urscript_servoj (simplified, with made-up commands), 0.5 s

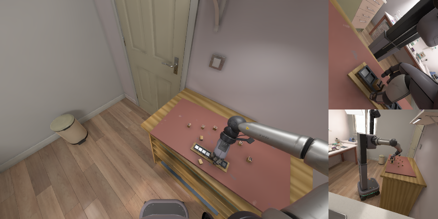R joints 120 71 35 107 125 78 55, 334 -262 906, 5 1 -100, -81 59 -4, 29, tips 12 11 105, 13 69 105, 6 37 62, -8 34 55. Torso joints 818. Base. Head 0 48. Camera 129 -2 1489, 67 0 -74, 0 -100 0
servoj([2.0876, 1.2385, 0.6164, 1.8712, 2.1802, 1.3589, 0.9600])
rq_move(162)
set_thumb([0.012, 0.011, 0.105])
set_index([0.013, 0.069, 0.105])
set_middle([0.006, 0.037, 0.062])
set_ring([-0.008, 0.034, 0.055])
set_torso([0.818])
set_base([0.000, 0.000, 0.0000])
set_head([-0.0004, 0.8366])

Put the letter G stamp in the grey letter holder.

servoj([2.1212, 1.2462, 0.6245, 1.8765, 2.1890, 1.3946, 0.9758])
rq_move(133)
set_thumb([0.012, 0.004, 0.104])
set_index([0.013, 0.074, 0.105])
